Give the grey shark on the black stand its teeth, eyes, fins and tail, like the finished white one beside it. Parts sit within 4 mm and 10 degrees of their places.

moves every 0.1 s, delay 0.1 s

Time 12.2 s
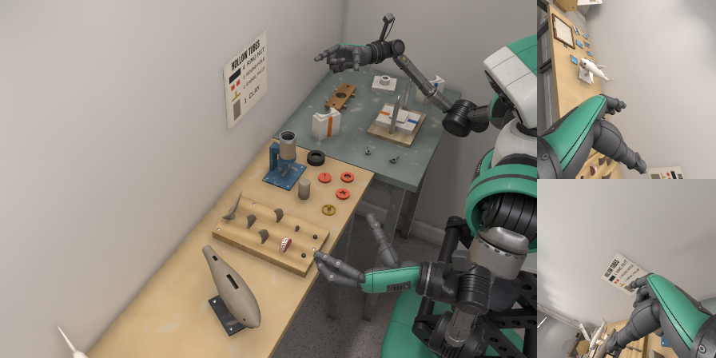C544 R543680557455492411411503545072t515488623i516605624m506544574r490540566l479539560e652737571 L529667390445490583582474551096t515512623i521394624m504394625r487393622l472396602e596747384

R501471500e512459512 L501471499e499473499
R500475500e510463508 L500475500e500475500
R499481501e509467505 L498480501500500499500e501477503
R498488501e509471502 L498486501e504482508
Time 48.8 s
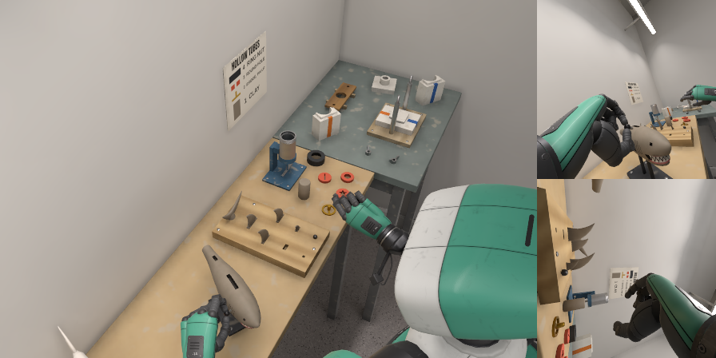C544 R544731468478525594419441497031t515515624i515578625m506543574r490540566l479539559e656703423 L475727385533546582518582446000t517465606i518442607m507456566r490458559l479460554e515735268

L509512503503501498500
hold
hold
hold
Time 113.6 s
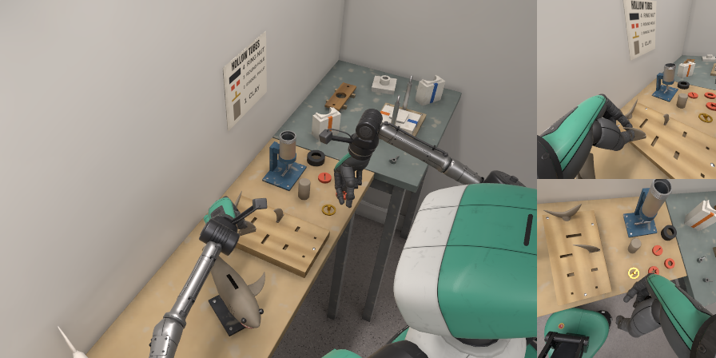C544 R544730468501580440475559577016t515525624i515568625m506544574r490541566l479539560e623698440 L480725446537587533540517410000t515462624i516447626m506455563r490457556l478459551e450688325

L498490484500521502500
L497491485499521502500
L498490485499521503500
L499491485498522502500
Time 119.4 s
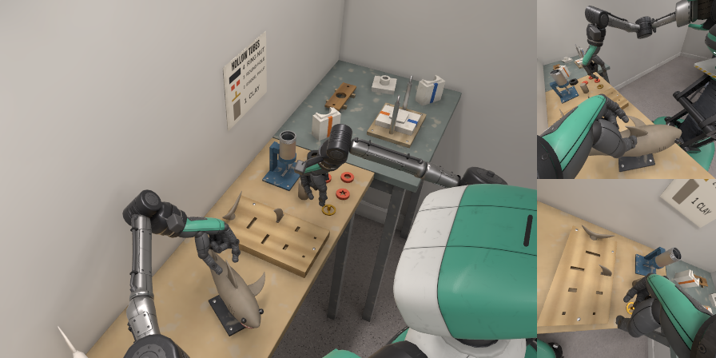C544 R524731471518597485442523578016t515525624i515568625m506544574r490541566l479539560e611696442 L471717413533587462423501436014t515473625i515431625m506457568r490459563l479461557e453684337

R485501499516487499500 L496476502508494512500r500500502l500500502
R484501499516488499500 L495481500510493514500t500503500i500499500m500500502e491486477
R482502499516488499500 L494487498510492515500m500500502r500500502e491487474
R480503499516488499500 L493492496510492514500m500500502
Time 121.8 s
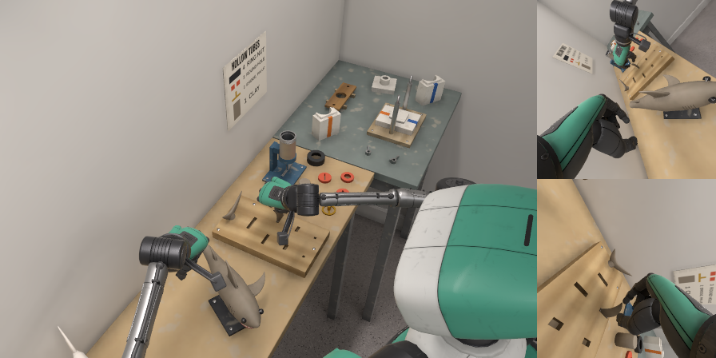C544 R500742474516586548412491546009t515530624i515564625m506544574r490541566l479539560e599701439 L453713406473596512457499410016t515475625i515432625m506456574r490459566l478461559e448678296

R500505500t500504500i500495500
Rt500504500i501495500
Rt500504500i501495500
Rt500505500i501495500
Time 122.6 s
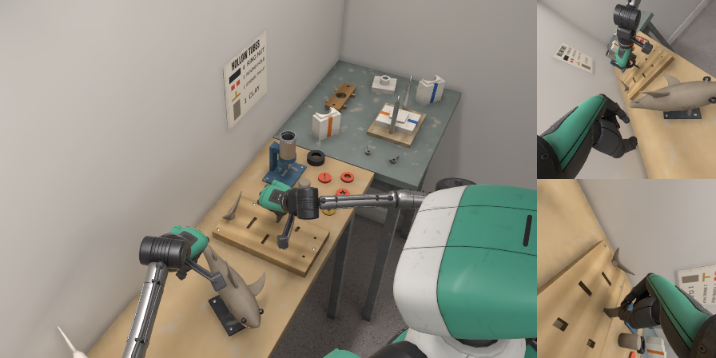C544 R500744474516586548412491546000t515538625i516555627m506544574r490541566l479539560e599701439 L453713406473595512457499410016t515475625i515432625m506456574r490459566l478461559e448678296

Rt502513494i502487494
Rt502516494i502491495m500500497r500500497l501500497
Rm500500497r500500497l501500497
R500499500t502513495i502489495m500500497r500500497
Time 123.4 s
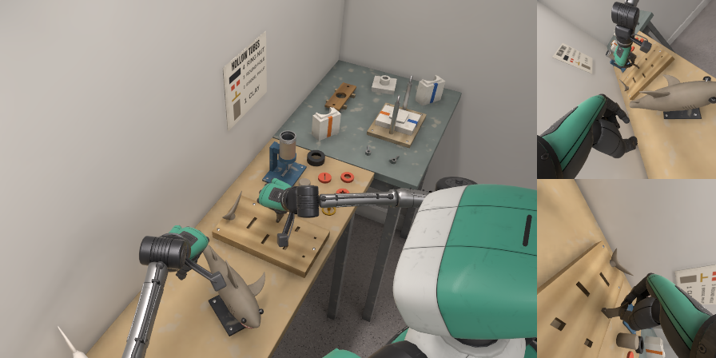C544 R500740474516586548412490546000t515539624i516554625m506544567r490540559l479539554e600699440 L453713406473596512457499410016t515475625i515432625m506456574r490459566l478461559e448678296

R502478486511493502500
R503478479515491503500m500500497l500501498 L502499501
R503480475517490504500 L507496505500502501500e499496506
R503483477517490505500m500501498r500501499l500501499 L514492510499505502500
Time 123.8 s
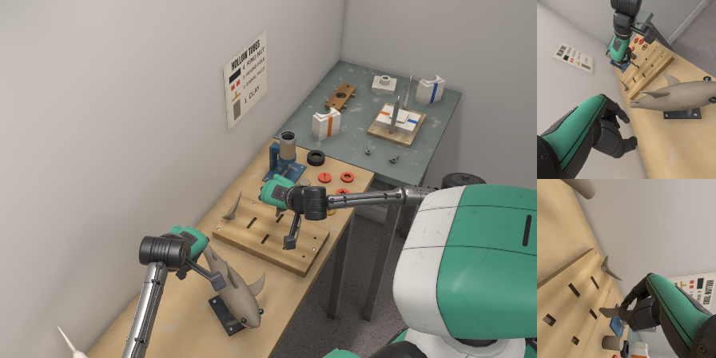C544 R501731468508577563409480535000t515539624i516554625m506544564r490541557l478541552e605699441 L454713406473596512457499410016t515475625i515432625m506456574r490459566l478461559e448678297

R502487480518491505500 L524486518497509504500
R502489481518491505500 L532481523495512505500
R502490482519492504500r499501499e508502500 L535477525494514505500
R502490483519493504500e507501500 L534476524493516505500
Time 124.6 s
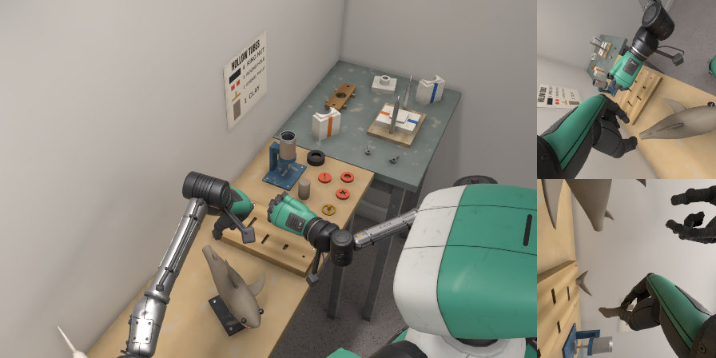C544 R501720454484535592409460499000t515539624i516554625m506545563r490543556l478541551e611702440 L476698422465593510429480433016t515475625i515432625m506456574r490459566l478461559e449671329

R500490484520497504500 L532481519495518502500
R500490482521498503500 L534482521495518502500
R500489481521498503500e493502499 L537485523496518501500
R500488478521498502500e491501500 L539488525497518500500
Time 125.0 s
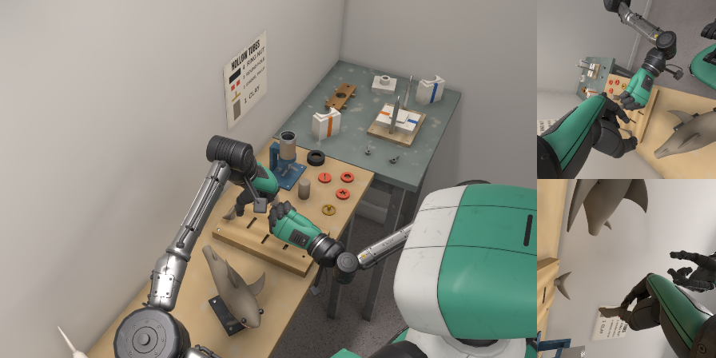C544 R501715447478508597411458484000t515539624i516554625m506545563r490543556l478541551e609704439 L489691430464593512415473454016t515475625i515432625m506456574r490459566l478461559e456666345

R499484475520498502500e489501499 L537496526498516500500
R499483472518499502500e488502499 L532504525498513500500
R499483475514499502500 L520510519499509500500
R500487480510500501500 L508513511499506500500
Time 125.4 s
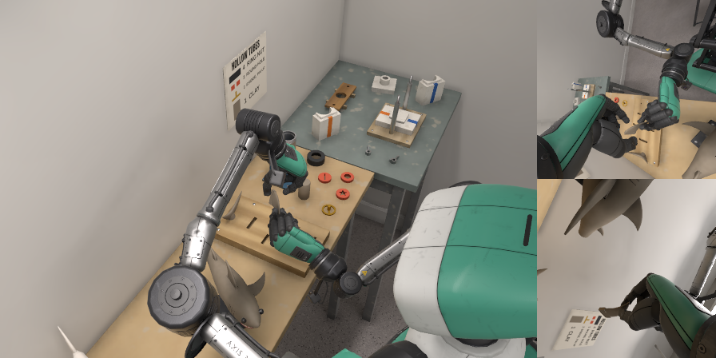C544 R501709439476484596412461472000t515539624i516554625m506545563r490543556l478541551e606704439 L501689439466593515408472471016t515475625i515432625m506456574r490459566l478461559e464664356

R500491489505500500500 L500510505500503500500
L500504501
hold
hold
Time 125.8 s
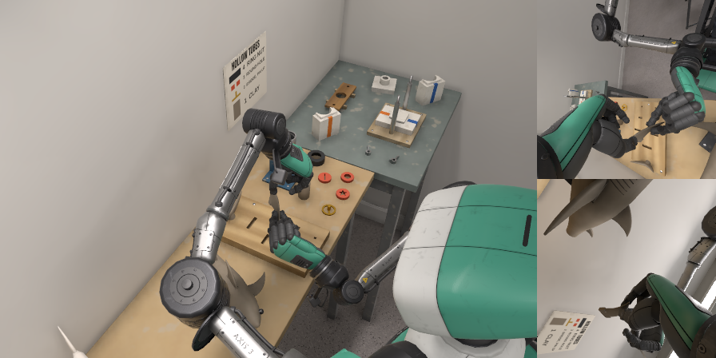C544 R500705433476476594413463468000t515539624i516554625m506545563r490543556l478541551e604704439 L503693442467593516407471477016t515475625i515432625m506456574r490459566l478461559e467666359

hold
hold
L494508502498499498500t500497500i500503500
L488515504496499497500t500494500i500505500
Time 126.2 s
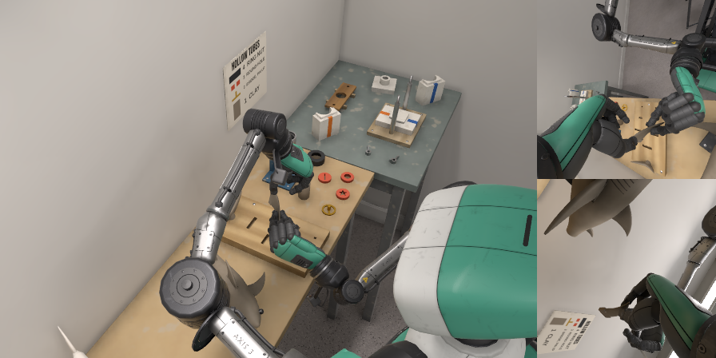C544 R501705433476476594413463468000t515539624i516554625m506545563r490543556l478541551e604704439 L503694442468593516407472477015t515474625i515432625m506456574r490459566l478461559e466667359

L488519505496499497500
L493516503t500495500i500505500
L497511501t500495500i500505500
L498505500t500495500i501505500
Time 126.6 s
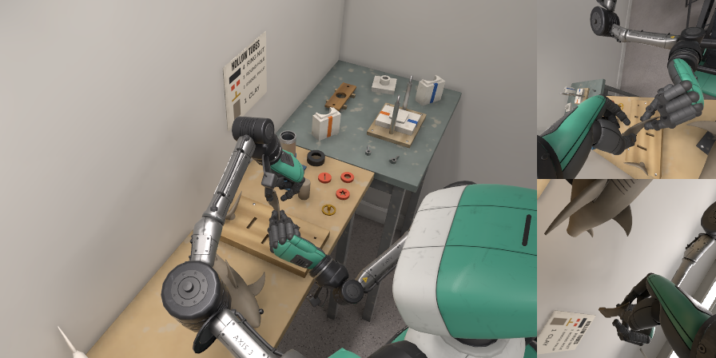C544 R500705434476476594413463468000t515539624i516554625m506545563r490543556l478541551e604704439 L500701443470595512406474477006t515468625i515438626m506456574r490459566l478461559e466670359

Lt500495500i501505500
Lt500495500i501505500
Lt499495500i500505500
Lt499495500i500505500
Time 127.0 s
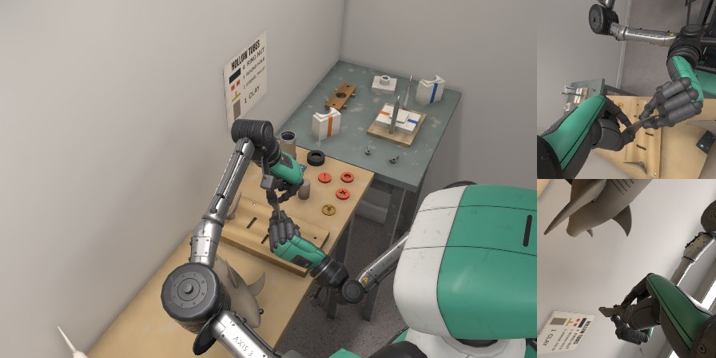C544 R501705434476476594413463468000t515539624i516554625m506545563r490543556l478541551e604704439 L499701444470595512406473477000t515462625i516443626m506456574r490459566l478461559e466670359

Lt500498499i500503499
Lt501493497i501508497m500500499r500500499
Lt501488495i502512495m500500497r500500497l501500497
Lt501486495i502513495
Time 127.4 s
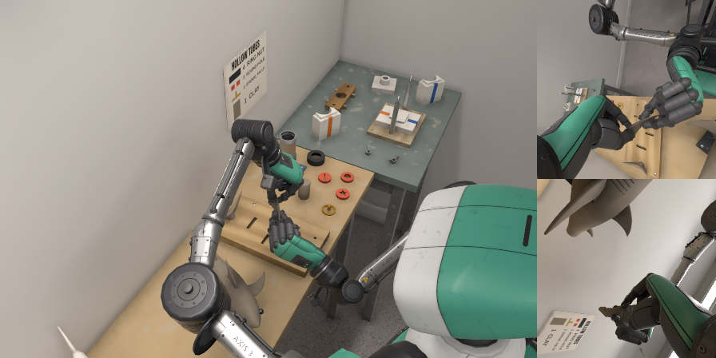C544 R501705433476476594413463468000t515539624i516554625m506545563r490543556l478541551e604704439 L499701444470595512406473477000t515461624i516445626m506456573r490459565l479461559e466670359

Lm500500497r500500497
Rt501506499i501494498 Lm500500497r500500497l500500498
R500500499t500499500i500499500 Lm500500497l500500498
Ri500501500 Lm500500497r499500497l500500498
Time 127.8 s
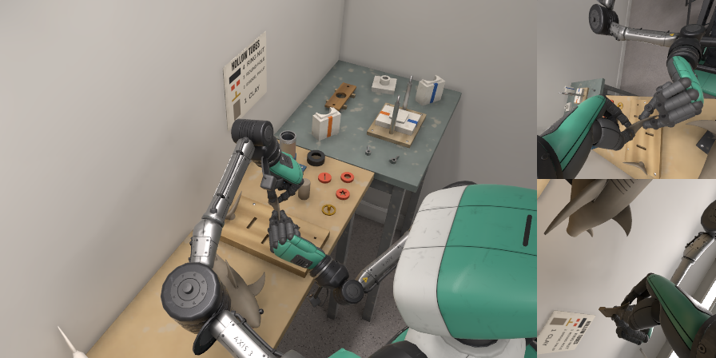C544 R500705433476476594413463468000t515538624i516554625m506545563r490543556l478541551e604704439 L499701444470595512406474477000t515461624i516445626m506456569r491459561l479460555e466670359

R500500499t500499500i500502500 Lm500500497r499500497l500499498
Rt500498500
Rt500497500i499503500 Lm500500497r500499497l500499498
Rt500492500i499508500m500498503r500500503l500499502
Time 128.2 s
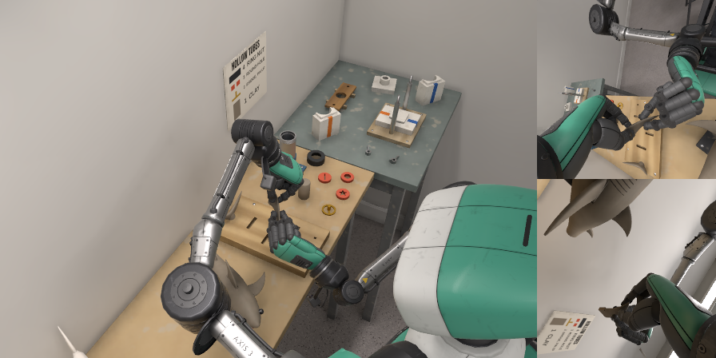C544 R500705433476476594413463468000t515536624i516556625m506545563r490543556l478542551e604704439 L499701444470595512406473477000t515461624i516445626m506456567r490460559l478460553e466670359

Rt500494500i499508500m500498505r500499504l501498505
R501501495t500495500m500499508r500498507l500499504 Lm500499497r500499499l500499499
R503503487
R508507480499501500500i500501500m500500505r500501503l500500502
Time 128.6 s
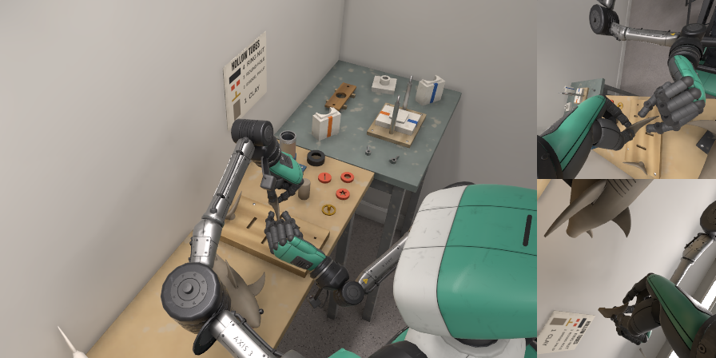C544 R501706431476476594413463468010t515529624i515565626m506543570r490541562l478540556e603705438 L499701444470595512406473477000t515461624i516445626m506455563r490458557l478458551e466670359

R513510477497501500500r500500502 Li502513495r500499499
R521515487493503500500t501496500i500503500m500500502r500500502e507509496 L497501496501501502500
R531520506489504500500t500496500m500501502l501500502e521505498 L492502489501502504500
R536522524485506501500r500500502e533500501 L482501479503504507500e482497478
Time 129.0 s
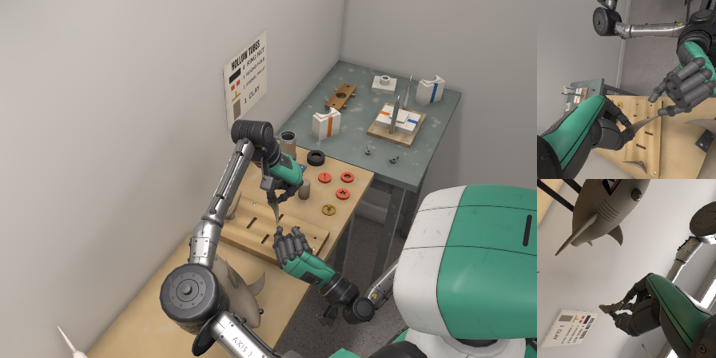C544 R509712427479484596412460474014t515526624i515567626m506543573r490541565l478540557e607709437 L498701442468594513407471478000t515461624i516445626m507455563r490457556l478458551e465670357

R535521533483507501500e537498501 L470499469504506510500e476496468
R530516535482507502500r500499501l500500501e534494501 L463495463505509513500
R526513535482507503500l500499501e531492501 L462495461505511514500
R524510535482507504500 L466497465505512515500
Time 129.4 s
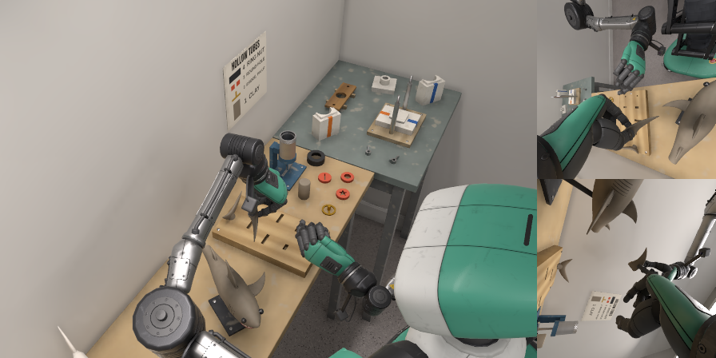C544 R522720440488508599411454493016t515525624i515568626m506544574r490540566l478540559e621707437 L485700429456587524410458486000t515461624i516445626m507455563r490457556l478458551e455669343

R523509535482507505500 L470499470505513515500
R524509536482506505500 L474502474505513515500
R526510537482505506500 L477504476506514514500
R528510536483505506500e534481496 L480506478506514513500
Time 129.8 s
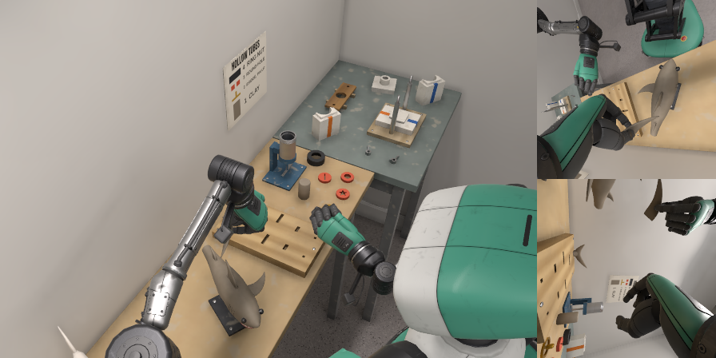C544 R530724453494529596414450510016t515525624i515568626m506544574r490540566l478539559e630704437 L474700420446576537418443497000t515461624i516445626m507455563r490457556l478458551e450670332

R530511534485504505500e534479494 L482508480507515512500
R527510529489503504500 L483510482507515511500
R522509522493502503500 L484511483507515511500
R513506512496501501500 L486512483507515511500
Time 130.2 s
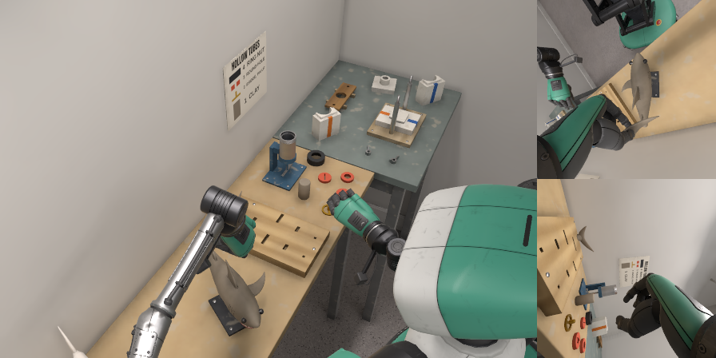C544 R543730466497546589419447525016t515525624i515568626m506544574r490540566l478539559e645695433 L466703412445560558430429508000t515461624i516445626m507455563r490457556l478458551e447673314

R506503505498501500500 L487514484508515511500
R501500501 L488516484509515510500
L489517485509515509500
L490518485509515509500
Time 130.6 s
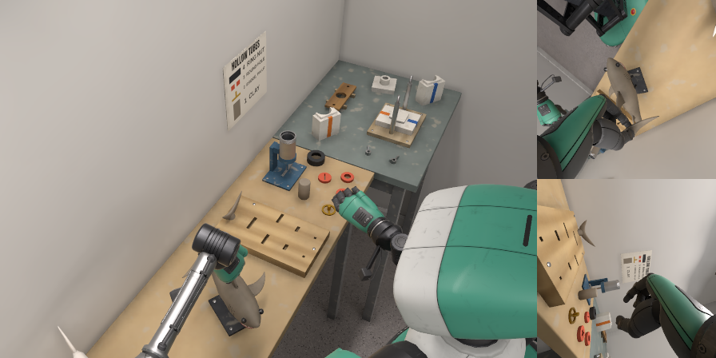C544 R544731468497548588419447526016t515525624i515568626m506544574r490540566l478539559e647695433 L462709406452545575443419512000t515461624i516445626m507455563r490457556l478458551e447676298

L491520486509516510500t502487496
L491522486509516510500
L492524486509515509500
L493526486510515509500
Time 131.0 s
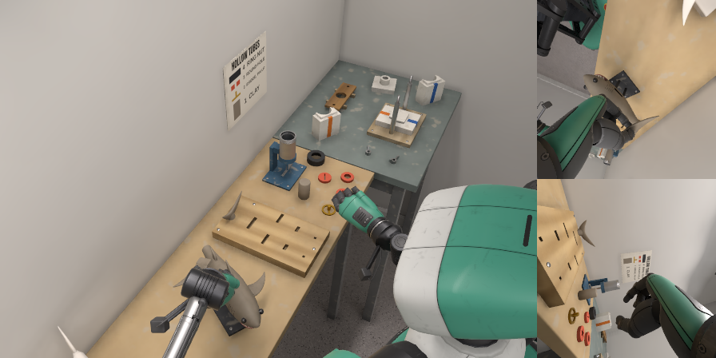C544 R544730468497548588419447526016t515525624i515568626m506544574r490540566l478539559e646695433 L460716402463531588455412513000t515461624i516445626m507455563r490457556l478458551e450677286

L494529486510515509500
L495532487510516509500
L497535487510516509500
L499537488510515508500
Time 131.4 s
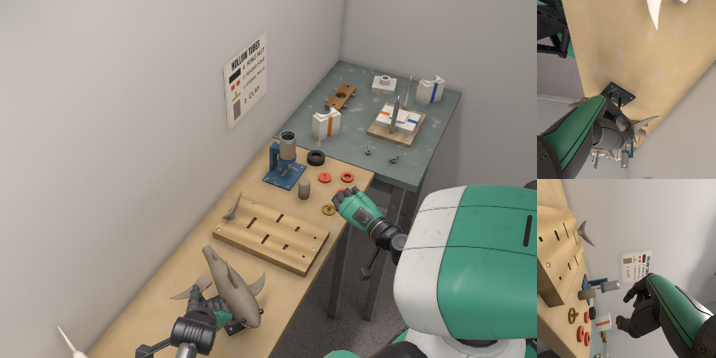C544 R544730468497548588419447526016t515525624i515568626m506544574r490540566l478539559e646695433 L459729396483513598470405507000t515461624i516445626m507455563r490457556l478458551e457676272

L502535489510514508500
L503527493509511507500
L504516497506508505500
L504507500504505503500
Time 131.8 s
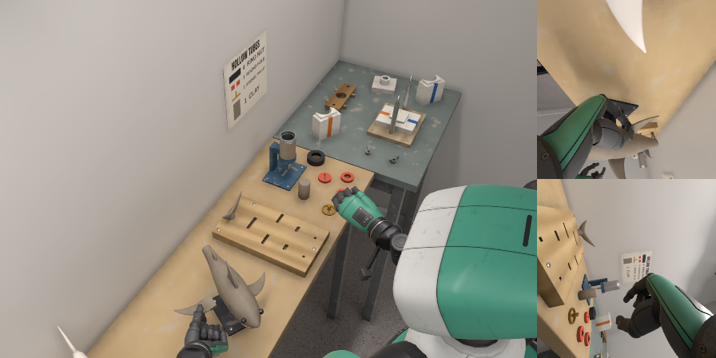C544 R544730468497548588419447526016t515525624i515568626m506544574r490540566l478539559e646695433 L460739393498500600479402499000t515461624i516445626m507455563r490457556l478458551e458677270

L502502501
hold
hold
hold
hold
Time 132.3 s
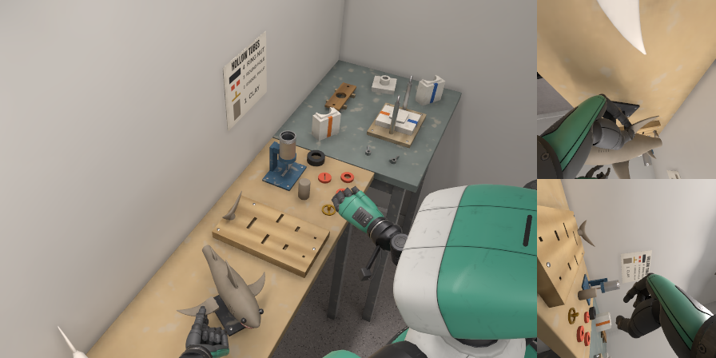C544 R544730468497548588419447526016t515525624i515568626m506544574r490540566l478539559e646695433 L461740393500498600480402498000t515461624i516445626m507455563r490457556l478458551e457677271

hold
hold
hold
Re500501500 Le499497502
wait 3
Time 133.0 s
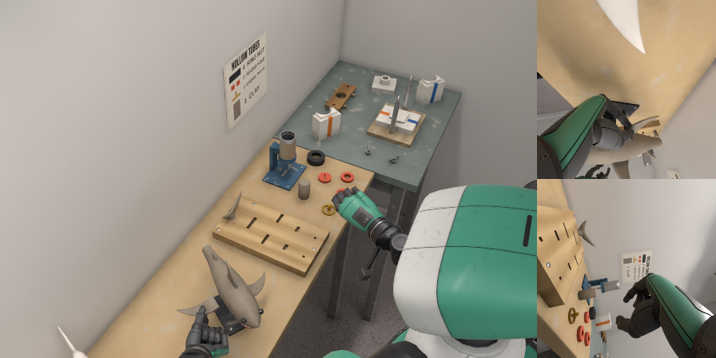C544 R544730468497548588419447526016t515525624i515568626m506544574r490540566l478539559e646695433 L461740393500498600480402498000t515461624i516445626m507455563r490457556l478458551e457677271

hold
Re499500500 Le499496502
hold
hold
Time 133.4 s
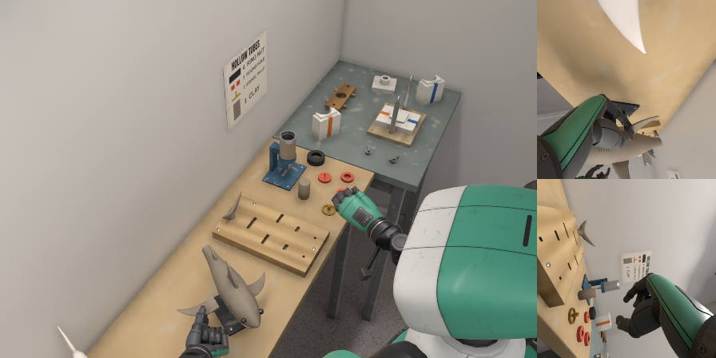C544 R544730468497548588419447526016t515525624i515568626m506544574r490540566l478539559e646695433 L461740393500498600480402498000t515461624i516445626m507455563r490457556l478458551e457676271

hold
hold
Re499500500 Le499496502
hold
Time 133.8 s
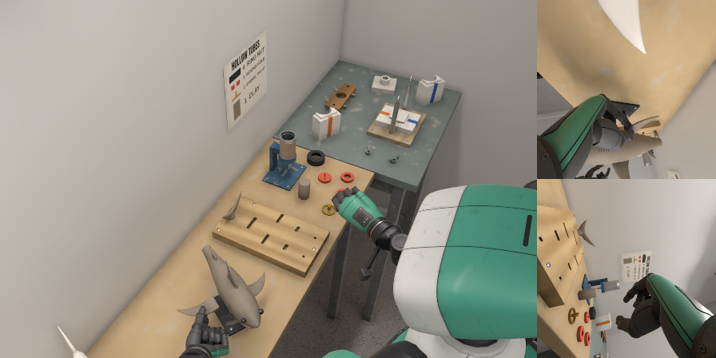C544 R544730468497548588419447526016t515525624i515568626m506544574r490540566l478539559e646695433 L461740393500498600480402498000t515461624i516445626m507455563r490457556l478458551e457675272

hold
Re500499500 Le499496502
L500499500500501500500
L501501500
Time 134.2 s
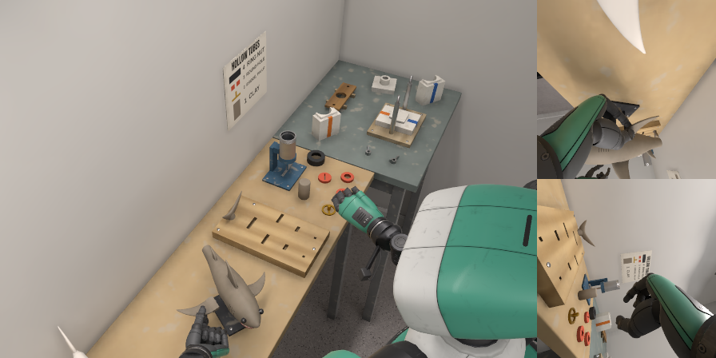C544 R544730468497548588419447526016t515525624i515568626m506544574r490540566l478539559e646694433 L461740393500498600480402498000t515461624i516445626m507455563r490457556l478458551e456674273

Re500499500 Le498496503
hold
Re500499500 Le498493504
Le497494504
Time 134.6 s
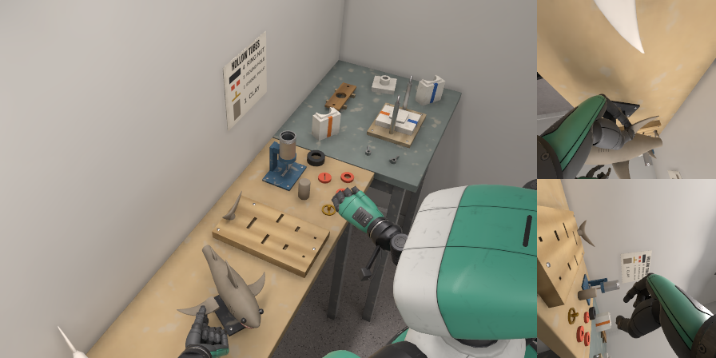C544 R544730468497548588419447526016t515525624i515568626m506544574r490540566l478539559e646694433 L461740393500499600480402499000t515461624i516445626m507455563r490457556l478458551e456672274

Le498494503
Le498494504
Le498493505
Le499496502
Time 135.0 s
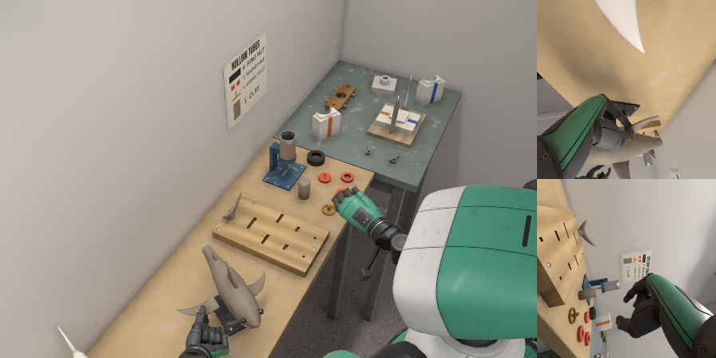C544 R544730468497548588419447526016t515525624i515568626m506544574r490540566l478539559e646694433 L461740393500498600480402498000t515461624i516445626m507455563r490457556l478458551e455670275

L500499500e499496502
Le499496503
Lt503487495e499496503
Le499497503
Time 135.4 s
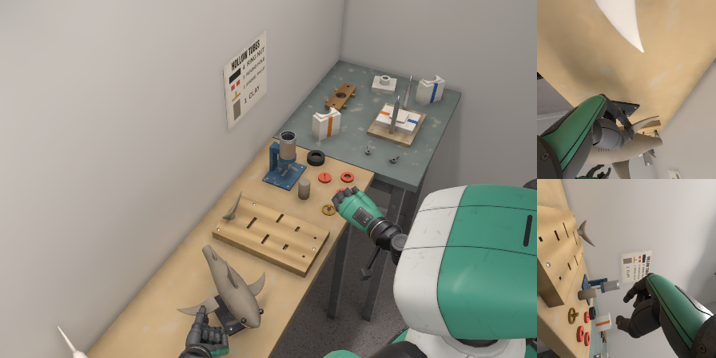C544 R544730468497548588419447526016t515525624i515568626m506544574r490540566l478539559e646694433 L461740393500498600480402499000t515461624i516445626m507455563r490457556l478458551e455668276

Le500499501
Le500500500
L500500500e499498502
L501499500e499495503
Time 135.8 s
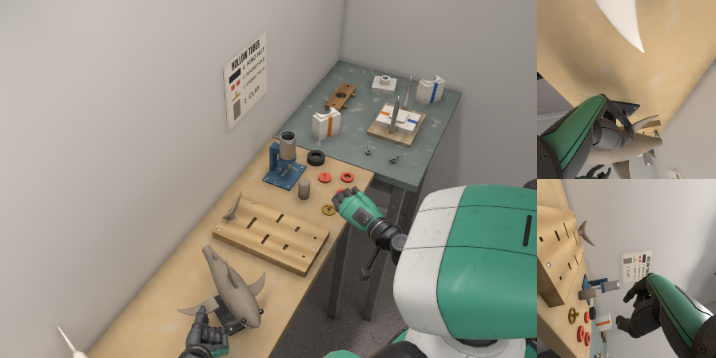C544 R544731468497548588419447526016t515525624i515568626m506544574r490540566l478539559e646694433 L461740393500498600480402499000t516461624i516445626m507455563r490457556l478458551e454668277

L503501498500501500500
L505501498
L505500498500502499500
L505500498
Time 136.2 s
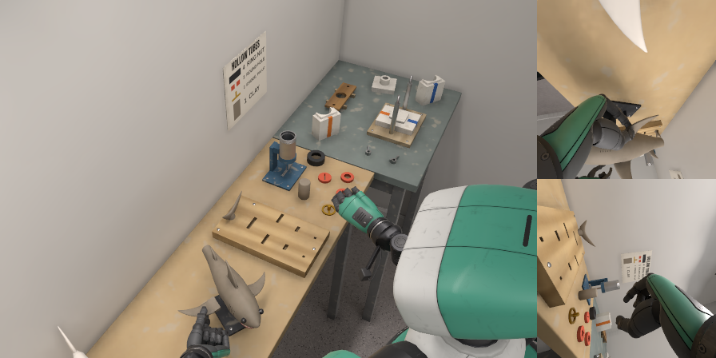C544 R544731468497548588419447526016t515525624i515568626m506544574r490540566l478539559e646694433 L462740393501499600480402499000t516461624i516445626m507455563r490457556l478458551e454667277

L504501498500502499500
L504501499500502499500
L504501498
L504500499
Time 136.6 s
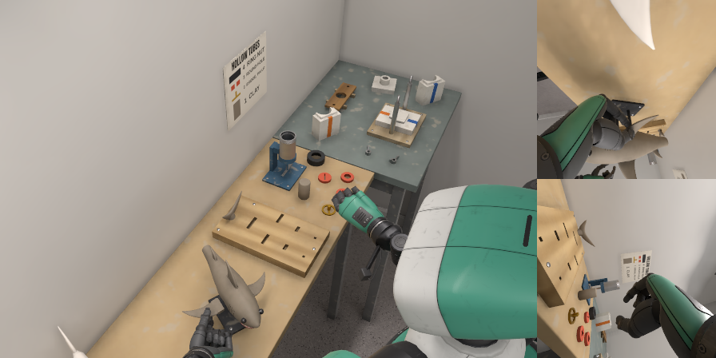C544 R544730468497548588419447526016t515525624i515568626m506544574r490540566l478539559e646694433 L464741392504499600478402500000t516461624i516445626m507455563r490457556l478458551e454665278

L504499501
L504499502
L504499502
L505499502
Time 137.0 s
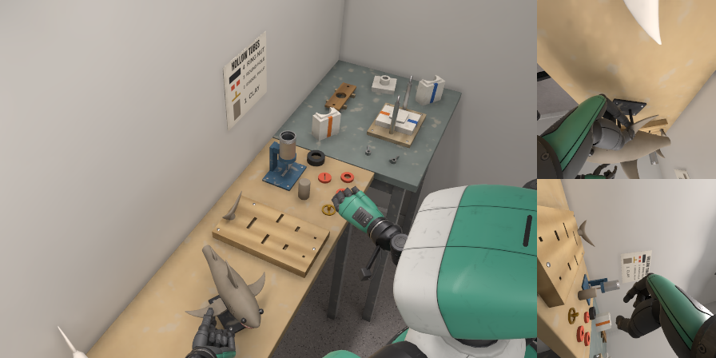C544 R544730468497548588419447526016t515525624i515568626m506544574r490540566l478539559e646694433 L465740392504499600478402500000t516461624i516445626m507455563r490457556l478458551e454666278

L505499502
L505499503
L504498503
L505499502
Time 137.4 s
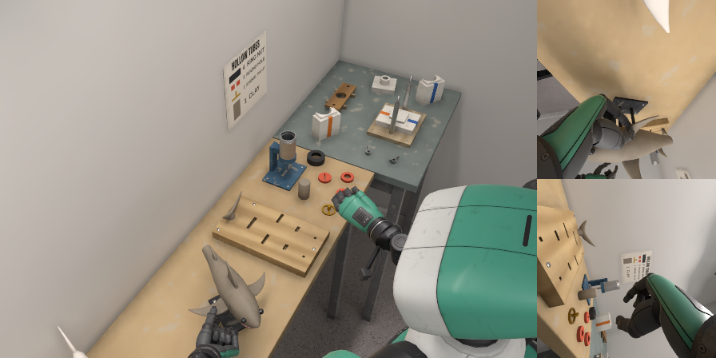C544 R544730468497548588419447526016t515525624i515568626m506544574r490540566l478539559e646694433 L467740394504499600478402500000t516461624i516445626m507455563r490457556l478458551e454668277

L505498502
L505499502
L504499503
L504499503
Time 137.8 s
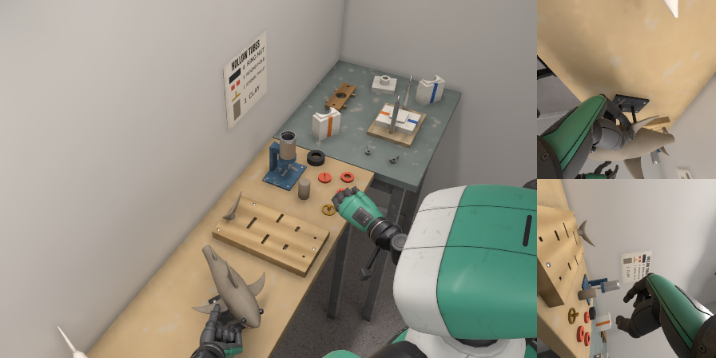C544 R544730468497548588419447526016t515525624i515568626m506544574r490540566l478539559e646694433 L469740394504499600478402500000t516461624i516445626m507455563r490457556l478458551e454670277

L504499502
L504498502500501499500
L500499500500500500500t500487495
L499499500500500500500
